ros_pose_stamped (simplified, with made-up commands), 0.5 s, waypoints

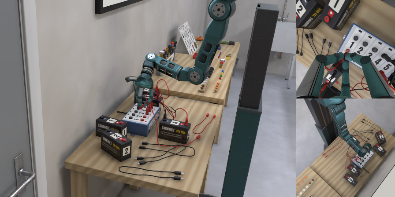R 414 74 160, 0 28 -96, -2 -96 -28, 7, tips 0 -14 151, 6 3 151, -12 7 151. Base. Camera -56 1632 888, 25 -89 -39, -95 -30 6
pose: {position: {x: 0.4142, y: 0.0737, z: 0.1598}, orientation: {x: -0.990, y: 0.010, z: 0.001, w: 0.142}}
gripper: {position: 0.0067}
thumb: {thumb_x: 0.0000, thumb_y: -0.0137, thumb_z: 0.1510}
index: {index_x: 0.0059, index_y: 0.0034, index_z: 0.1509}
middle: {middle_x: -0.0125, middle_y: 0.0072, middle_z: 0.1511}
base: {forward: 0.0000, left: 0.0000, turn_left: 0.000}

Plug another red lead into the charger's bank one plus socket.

pose: {position: {x: 0.4125, y: 0.0701, z: 0.1357}, orientation: {x: -0.934, y: 0.148, z: 0.247, w: 0.212}}
gripper: {position: 0.0000}
thumb: {thumb_x: -0.0010, thumb_y: -0.0049, thumb_z: 0.1462}
index: {index_x: 0.0058, index_y: 0.0033, index_z: 0.1508}
middle: {middle_x: -0.0025, middle_y: -0.0038, middle_z: 0.1441}
base: {forward: -0.0001, left: 0.0000, turn_left: 0.000}
